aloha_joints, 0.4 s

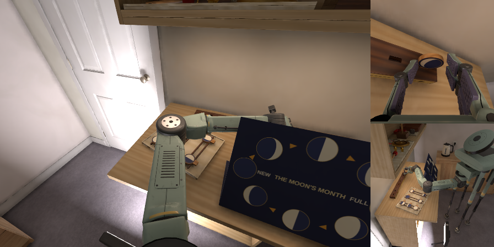R joints 6 92 91 97 -44 -49 78, 632 -614 66, 40 -75 -52, -49 -66 57, 54. Torso joints 599. Base. Camera 239 -23 510, 75 -21 -63, -26 -96 0
[0.098, 1.602, 1.581, 1.701, -0.767, -0.863, 1.357, 0.45, 0.599, 0.000, 0.000, 0.000]

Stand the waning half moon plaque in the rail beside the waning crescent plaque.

[0.026, 1.625, 1.544, 1.797, -0.823, -0.918, 1.334, 0.49, 0.599, 0.000, 0.000, 0.000]
